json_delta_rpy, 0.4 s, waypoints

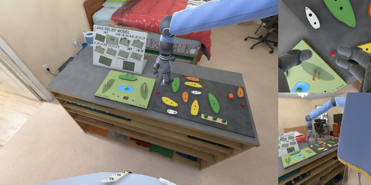R 755 -8 89, 0 0 -100, -76 -65 0, 54, tips 0 -39 164, 15 38 165, -15 38 165. Base. Camera 133 11 717, 61 13 -78, 20 -98 0

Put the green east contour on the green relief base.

{"arm": {"position": {"x": -27.0, "y": -149.7, "z": -0.5}, "rotation": {"roll": 0.1, "pitch": 0.2, "yaw": 24.4}, "thumb": {"thumb_x": 0.0, "thumb_y": 0.4, "thumb_z": -0.4}, "index": {"index_x": 0.0, "index_y": 0.1, "index_z": -0.1}, "middle": {"middle_x": 0.0, "middle_y": -0.3, "middle_z": 0.0}}, "base": {"forward": 0.0, "left": 0.1, "turn_left": 0.0}}
